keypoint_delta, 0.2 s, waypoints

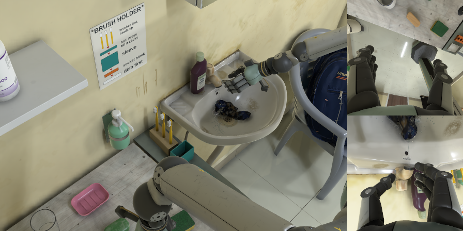R 246 1113 1172, -74 63 24, -32 -2 -95, 42, tips 0 -31 145, 23 29 147, 0 29 147, -23 29 147. L -30 921 383, 0 100 0, 53 0 85, 126, tips 0 76 145, 23 -74 147, 0 -74 147, -23 -74 147. Base. Camera 1259, 1 75 66, 100 -1 0

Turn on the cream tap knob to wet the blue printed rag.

R505494527473482483487479470t500500500i500500500m500500500r500500500 L500500500501500501501500501 B500500500
